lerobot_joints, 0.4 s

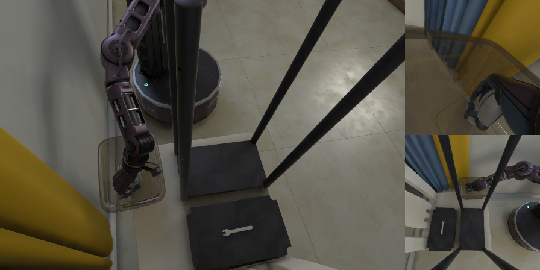R joints 44 79 -71 52 61 -53 100, 344 -703 471, 18 0 -98, -29 -96 -5, 0, tips 15 31 90, 16 46 92, 5 37 57, -8 35 50, -18 34 45. Torso joints 304. Camera 602 -785 1234, -22 45 -86, 83 55 8
{"j1.pos": 44.2, "j2.pos": 78.6, "j3.pos": -70.9, "j4.pos": 51.6, "j5.pos": 60.8, "j6.pos": -53.3, "j7.pos": 100.3, "grip.pos": 0, "thumb_x.pos": 14.6, "thumb_y.pos": 30.6, "thumb_z.pos": 90.1, "index_x.pos": 15.5, "index_y.pos": 46.3, "index_z.pos": 91.7, "middle_x.pos": 5.1, "middle_y.pos": 36.6, "middle_z.pos": 56.6, "ring_x.pos": -8.1, "ring_y.pos": 34.6, "ring_z.pos": 50.2, "little_x.pos": -18.1, "little_y.pos": 34.0, "little_z.pos": 45.4, "t1.pos": 303.9}

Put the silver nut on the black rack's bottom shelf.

{"j1.pos": 44.1, "j2.pos": 79.1, "j3.pos": -70.9, "j4.pos": 52.1, "j5.pos": 60.9, "j6.pos": -53.4, "j7.pos": 100.5, "grip.pos": 0, "thumb_x.pos": 14.8, "thumb_y.pos": 32.6, "thumb_z.pos": 89.0, "index_x.pos": 15.5, "index_y.pos": 44.4, "index_z.pos": 90.5, "middle_x.pos": 5.1, "middle_y.pos": 36.7, "middle_z.pos": 56.9, "ring_x.pos": -8.3, "ring_y.pos": 34.6, "ring_z.pos": 49.5, "little_x.pos": -17.8, "little_y.pos": 34.1, "little_z.pos": 45.0, "t1.pos": 303.9}
